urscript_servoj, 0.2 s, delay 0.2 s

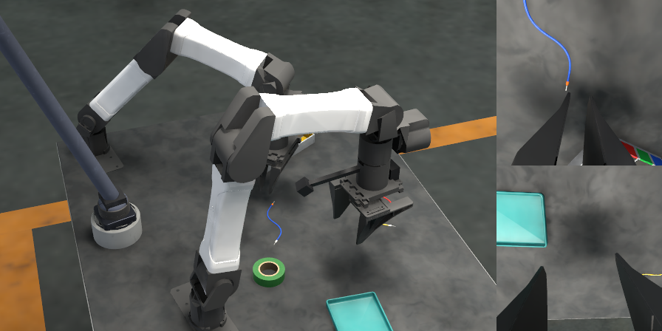R joints -7 10 90 79 89 -5, 335 -336 135, 1 1 -100, 3 100 1, 75. L joints 51 42 63 75 91 87, 311 -70 46, 0 2 -100, -59 81 1, 20. Camera -349 -1251 1152, 37 70 -61, 88 -48 -2
servoj([-0.1223, 0.1801, 1.5721, 1.3825, 1.5608, -0.0951]) # right
rq_move(0) # right
servoj([0.8815, 0.7401, 1.1077, 1.3042, 1.5852, 1.5129]) # left
rq_move(187) # left

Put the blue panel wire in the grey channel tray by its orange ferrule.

servoj([-0.1233, 0.1829, 1.5695, 1.3825, 1.5617, -0.1139]) # right
servoj([0.8822, 0.7583, 1.1164, 1.2529, 1.5843, 1.5626]) # left
